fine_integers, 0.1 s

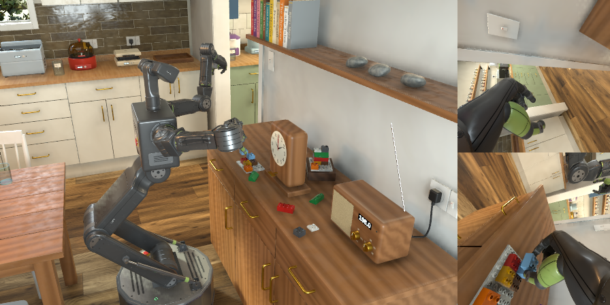R 417 -87 73, 53 2 -85, -4 100 0, 16, tips 15 25 124, 15 66 125, 7 45 62, -10 43 56, -22 42 51. L 481 540 304, -8 61 -79, -99 -12 1, 26, tips 15 -18 124, 15 -75 126, 7 -43 74, -10 -40 66, -22 -39 59. Base. Camera -191 -1800 888, 27 87 -41, 95 -31 -2
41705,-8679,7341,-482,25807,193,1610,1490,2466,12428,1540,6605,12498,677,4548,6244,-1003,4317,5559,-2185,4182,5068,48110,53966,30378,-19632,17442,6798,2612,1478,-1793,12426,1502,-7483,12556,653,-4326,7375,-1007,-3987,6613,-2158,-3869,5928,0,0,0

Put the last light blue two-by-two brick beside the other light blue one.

41772,-8721,7250,-542,25835,147,73,1593,3847,12125,1726,5244,12126,679,4550,6235,-1017,4346,5544,-2144,4181,5063,48098,53975,30371,-19636,17440,6791,2562,1466,-1808,12426,1493,-7499,12557,651,-4323,7381,-1014,-3988,6616,-2131,-3860,5920,2,-3,-1
